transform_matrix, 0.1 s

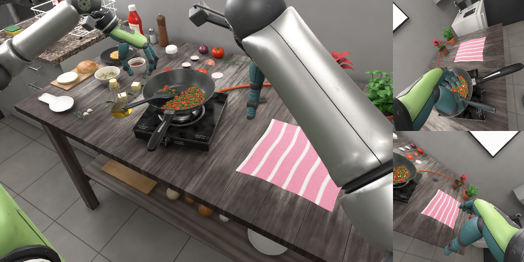R 528 -210 405, 0 0 -100, 100 0 0, 96, tips 15 -12 123, 21 106 124, 4 106 125, -13 107 122, -28 104 102. L 576 217 306, -8 -3 -100, -69 73 3, 39, tips 16 -23 124, 21 -75 125, 4 -78 125, -12 -81 122, -27 -83 109. Camera 103 -391 728, 57 48 -67, 61 -79 -6
right matrix: 0.001 1.000 0.000 0.528 1.000 -0.001 0.001 -0.210 0.001 0.000 -1.000 0.405; gripper: 0.096; thumb: 0.015 -0.012 0.123; index: 0.021 0.106 0.124; middle: 0.004 0.106 0.125; ring: -0.013 0.107 0.122; little: -0.028 0.104 0.102
left matrix: -0.724 -0.686 -0.077 0.576 -0.686 0.727 -0.031 0.217 0.078 0.030 -0.997 0.306; gripper: 0.039; thumb: 0.016 -0.023 0.124; index: 0.021 -0.075 0.125; middle: 0.004 -0.078 0.125; ring: -0.012 -0.081 0.122; little: -0.027 -0.083 0.109

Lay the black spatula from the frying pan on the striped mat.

left matrix: -0.864 -0.493 -0.104 0.563 -0.493 0.870 -0.029 0.221 0.105 0.027 -0.994 0.285; gripper: 0.052; thumb: 0.015 -0.013 0.124; index: 0.021 -0.080 0.125; middle: 0.004 -0.080 0.125
